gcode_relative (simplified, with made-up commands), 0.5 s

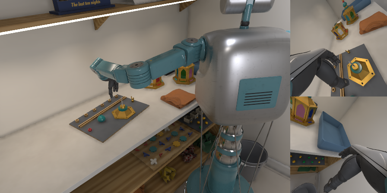R 399 -253 141, 0 0 -100, 100 0 0, 96, tips 15 -12 123, 21 106 124, 4 106 125. L 187 642 168, -4 1 -100, -96 28 4, 60, tips 15 -10 125, 21 -84 125, 4 -84 126. Base. Camera -878 512 733, 87 -4 -50, -8 -100 -6

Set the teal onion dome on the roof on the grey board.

T2 G91 G1 X-35.8 Y76.8 Z-59.3 A-0.4 B-2.0 C11.4 S60.3
